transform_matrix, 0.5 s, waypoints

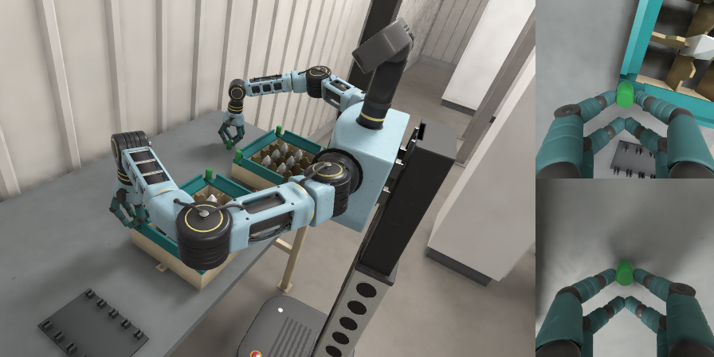R 575 -286 32, 0 0 -100, 98 22 0, 16, tips 19 -16 130, 19 17 131, -19 7 127, -19 -7 127. L 502 346 103, 3 0 -100, -99 -15 -3, 16, tips 18 16 130, 19 -16 131, -19 -6 127, -19 6 128. Base. Camera -1 844 760, 26 -78 -57, -89 -43 17
right matrix: -0.221 0.975 0.002 0.575 0.975 0.221 -0.003 -0.286 -0.004 0.001 -1.000 0.032; gripper: 0.016; thumb: 0.019 -0.016 0.130; index: 0.019 0.017 0.131; middle: -0.019 0.007 0.127; ring: -0.019 -0.007 0.127
left matrix: 0.148 -0.989 0.030 0.502 -0.989 -0.148 0.001 0.346 0.003 -0.029 -1.000 0.103; gripper: 0.016; thumb: 0.018 0.016 0.130; index: 0.019 -0.016 0.131; middle: -0.019 -0.006 0.127; ring: -0.019 0.006 0.128
base: 0.000 0.000 0.000

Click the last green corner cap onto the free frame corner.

right matrix: -0.221 0.975 0.002 0.572 0.975 0.221 -0.003 -0.282 -0.004 0.002 -1.000 0.075; gripper: 0.000; thumb: 0.019 0.010 0.117; index: 0.019 -0.022 0.105; middle: -0.019 -0.019 0.110; ring: -0.019 0.019 0.110
left matrix: 0.147 -0.989 0.031 0.502 -0.989 -0.147 0.001 0.346 0.004 -0.030 -1.000 0.107; gripper: 0.026; thumb: 0.018 0.022 0.131; index: 0.019 -0.022 0.131; middle: -0.019 -0.014 0.128; ring: -0.019 0.014 0.128
